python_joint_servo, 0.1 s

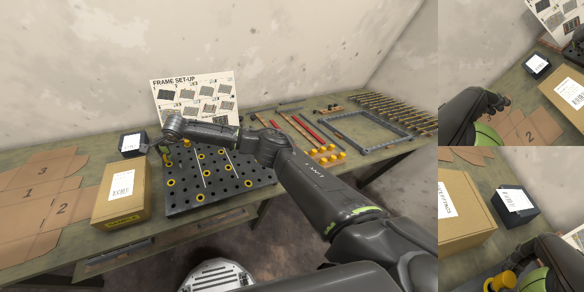R joints 76 2 -82 71 56 -60 33, 546 139 917, -1 0 -100, 76 65 0, 17, tips 15 31 124, 23 63 125, 6 61 126, -10 43 56, -22 42 51. L joints 74 107 -34 121 104 -87 20, 303 431 1178, 0 0 -100, -100 0 0, 96, tips 15 12 123, 21 -106 124, 4 -106 125, -13 -107 122, -28 -104 102. Torso joints 418. Base. Head -10 45. Camera 102 -11 1389, 70 -13 -71, -18 -98 0
right.servo_j([1.330, 0.028, -1.424, 1.244, 0.972, -1.056, 0.570])
right.gripper.move(0.017)
right.move_thumb(0.015, 0.031, 0.124)
right.move_index(0.023, 0.063, 0.125)
right.move_middle(0.006, 0.061, 0.126)
right.move_ring(-0.010, 0.043, 0.056)
right.move_little(-0.022, 0.042, 0.051)
left.servo_j([1.289, 1.873, -0.590, 2.105, 1.814, -1.512, 0.350])
left.gripper.move(0.096)
left.move_thumb(0.015, 0.012, 0.123)
left.move_index(0.021, -0.106, 0.124)
left.move_middle(0.004, -0.106, 0.125)
left.move_ring(-0.013, -0.107, 0.122)
left.move_little(-0.028, -0.104, 0.102)
torso.move(0.418)
base.move(0.000, 0.000, 0.000)
head.move(-0.176, 0.784)

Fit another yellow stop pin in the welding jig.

right.servo_j([1.322, 0.029, -1.426, 1.237, 0.969, -1.047, 0.564])
right.gripper.move(0.002)
right.move_thumb(0.016, 0.047, 0.119)
right.move_index(0.022, 0.055, 0.123)
right.move_middle(0.006, 0.054, 0.123)
right.move_ring(-0.011, 0.043, 0.056)
head.move(-0.175, 0.784)
